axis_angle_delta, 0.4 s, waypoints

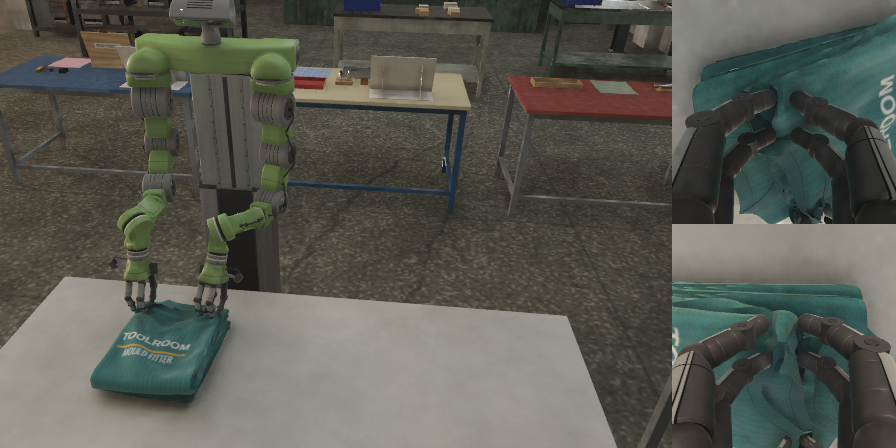R 523 -125 101, 21 0 -98, -98 -1 -21, 22, tips 19 -19 147, 18 19 147, -18 19 147, -18 -20 146. L 515 75 87, 41 -11 -91, 88 -23 42, 10, tips 18 12 147, 18 -15 147, -18 -14 147, -18 14 147. Base. Camera 1747 578 1160, -85 -9 -51, -11 99 1

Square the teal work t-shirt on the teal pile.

right position: 0.1 0.1 -0.2; gripper: 0.7; thumb: 0.0 0.8 0.0; index: 0.0 -0.8 0.0; middle: 0.0 -0.8 0.0; ring: 0.0 0.8 0.0
left position: 0.0 0.0 -0.2; gripper: 0.0; thumb: 0.0 -1.0 0.0; index: 0.0 0.9 0.0; middle: 0.0 0.9 0.0; ring: 0.0 -0.8 0.0
base: 0.0 0.0 0.0
